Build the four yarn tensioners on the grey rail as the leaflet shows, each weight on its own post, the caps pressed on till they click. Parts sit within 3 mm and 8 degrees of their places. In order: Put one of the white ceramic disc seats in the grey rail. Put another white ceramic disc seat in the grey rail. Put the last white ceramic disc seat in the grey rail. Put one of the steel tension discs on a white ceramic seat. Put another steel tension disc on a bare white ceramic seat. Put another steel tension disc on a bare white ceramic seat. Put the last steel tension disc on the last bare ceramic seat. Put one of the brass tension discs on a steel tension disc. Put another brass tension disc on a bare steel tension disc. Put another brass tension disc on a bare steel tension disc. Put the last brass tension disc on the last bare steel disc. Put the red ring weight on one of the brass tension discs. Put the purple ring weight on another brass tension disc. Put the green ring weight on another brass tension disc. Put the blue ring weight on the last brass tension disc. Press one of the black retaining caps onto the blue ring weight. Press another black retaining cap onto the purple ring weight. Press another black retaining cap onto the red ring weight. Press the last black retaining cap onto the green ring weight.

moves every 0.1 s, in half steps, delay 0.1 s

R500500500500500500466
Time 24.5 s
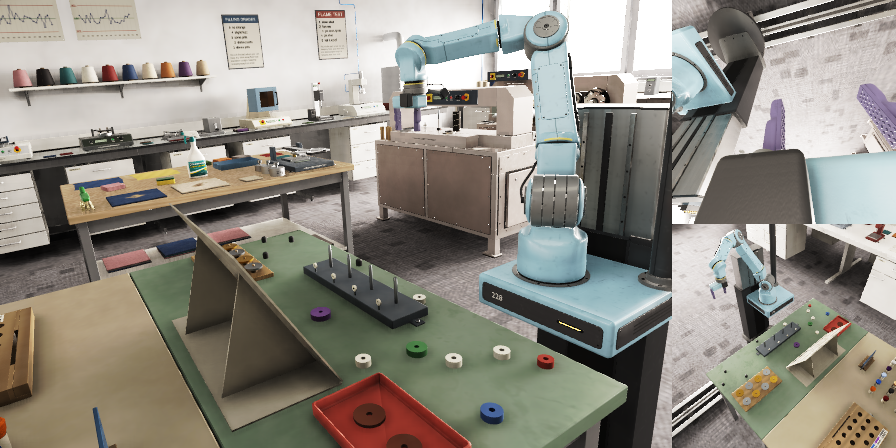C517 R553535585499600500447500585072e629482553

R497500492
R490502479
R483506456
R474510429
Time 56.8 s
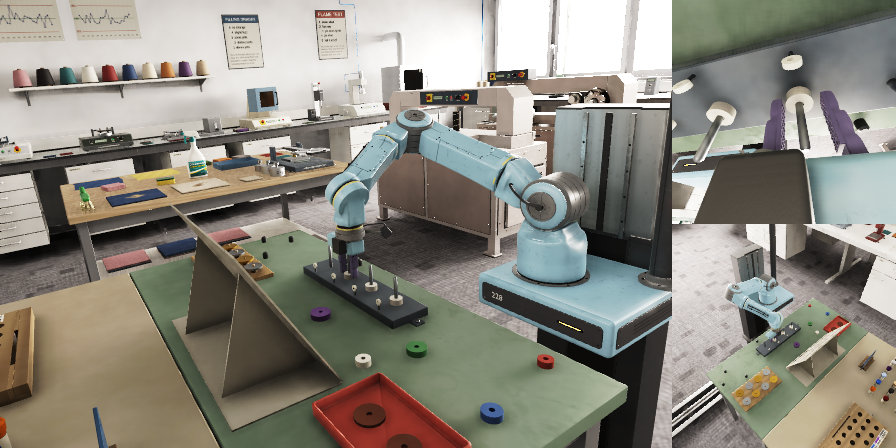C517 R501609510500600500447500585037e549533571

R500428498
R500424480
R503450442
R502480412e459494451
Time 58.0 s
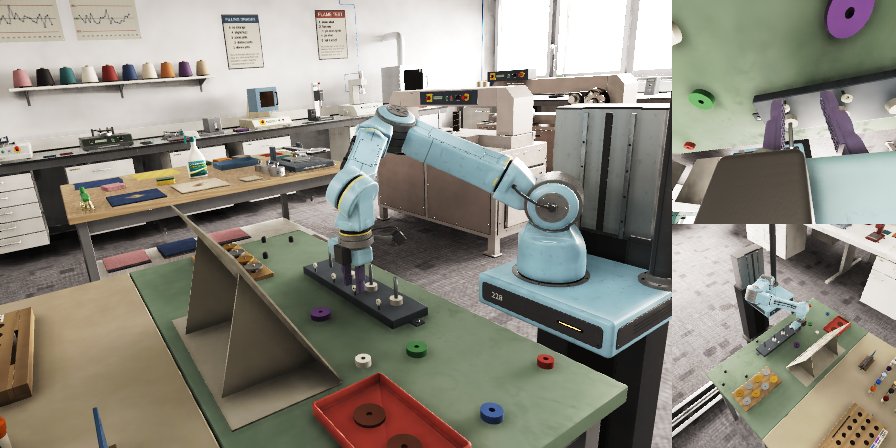C517 R503599462500600500447500585037e531527539

R505526402
R505526402
R505526406
R504524412
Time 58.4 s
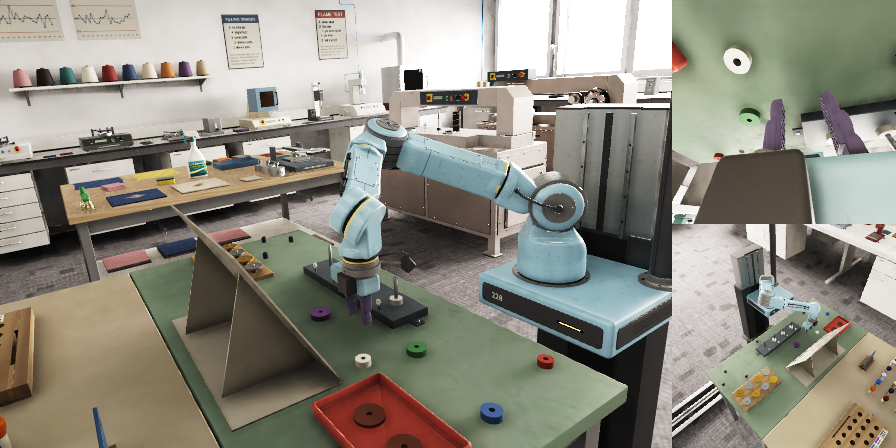C517 R505605441500600500447500585037e523533521

R504522426
R502518448
R501514472
R501510488
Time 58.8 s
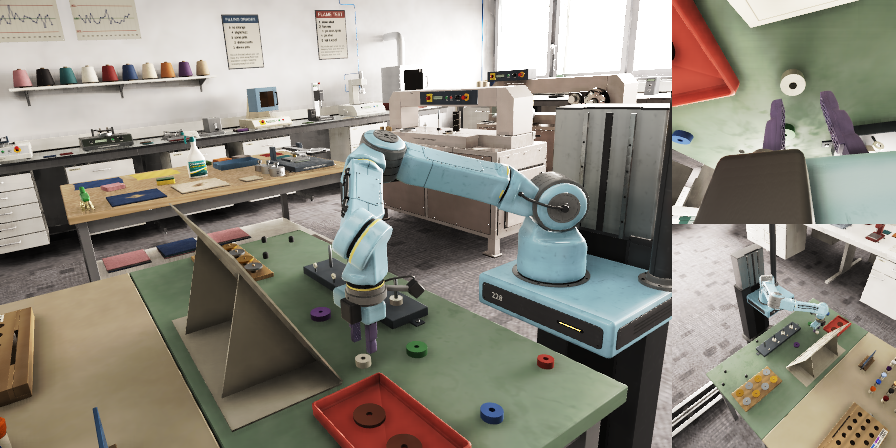C517 R505609426500600500447500585037e520538505

hold
hold
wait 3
R496508498
R492518497
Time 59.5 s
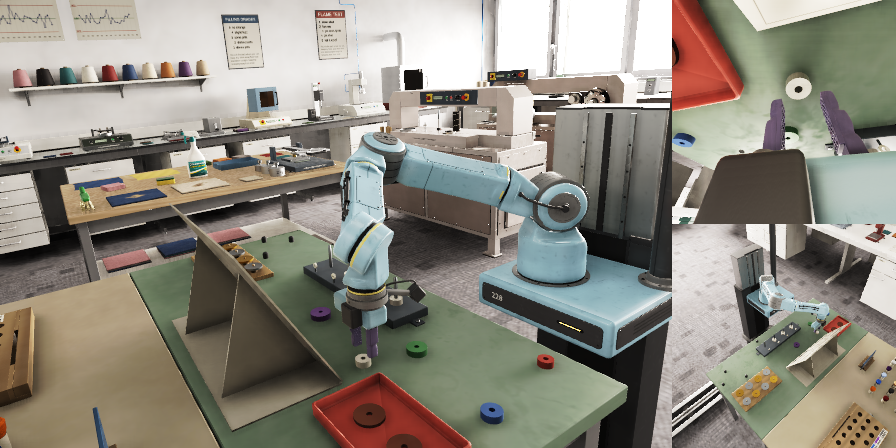C517 R506610426500600500447500585037e520539504

R492524497
R498524500
R500516502
R497508506
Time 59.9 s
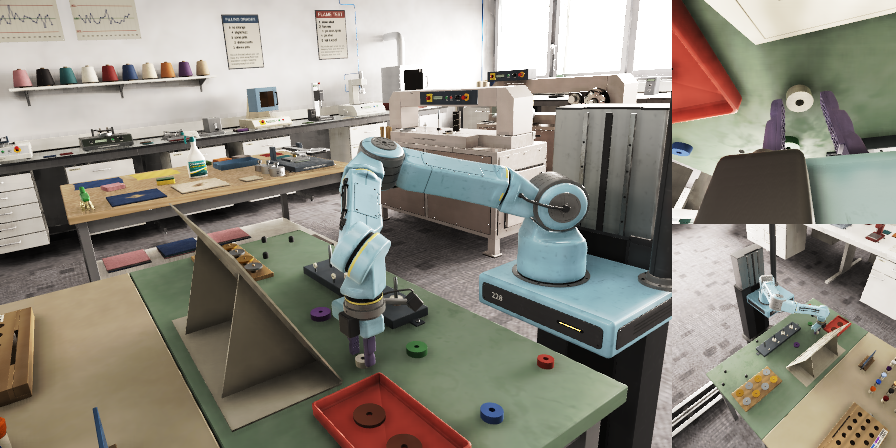C517 R504615425500600500447500585037e519542503

hold
hold
R500500500500500500484
hold
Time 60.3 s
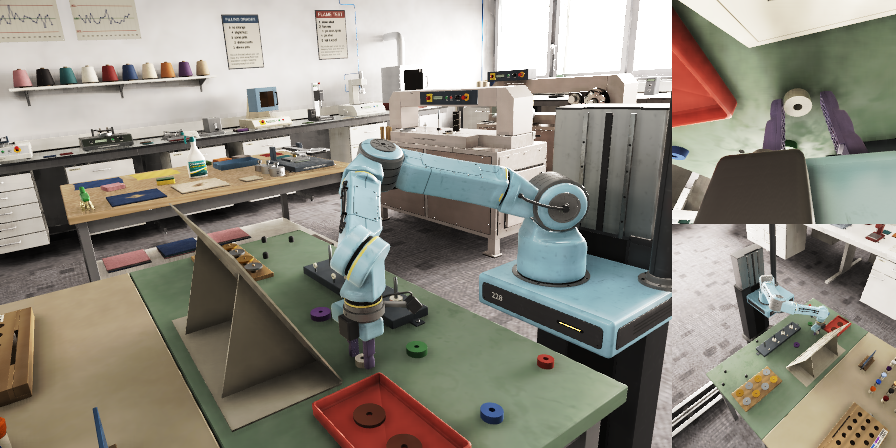C517 R504616426500600500447500585037e519542503

hold
hold
hold
hold
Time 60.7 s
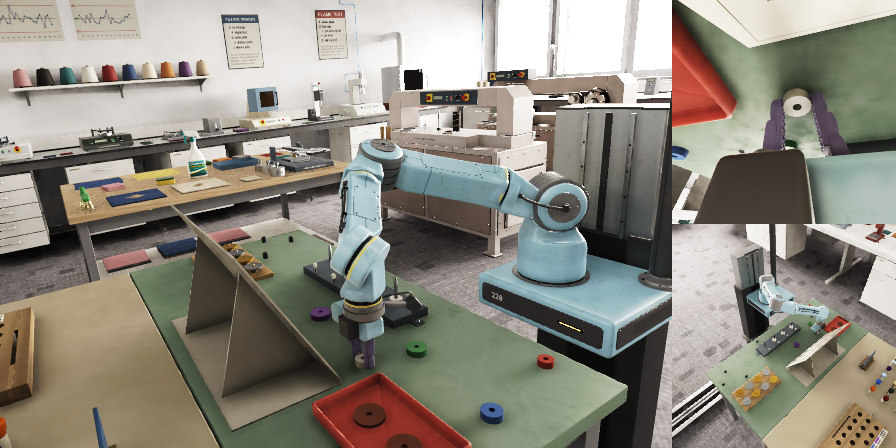C517 R504616426500600500447500585027e519542503

R500500500500500500490
hold
hold
hold
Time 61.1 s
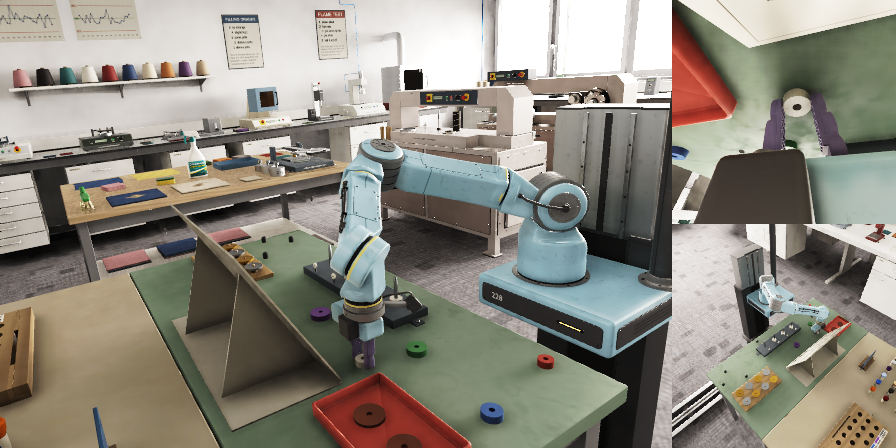C517 R504616426500600500447500585026e519542503

hold
R499486506e501496508
R498472518e504488521
R492468551
R487468581
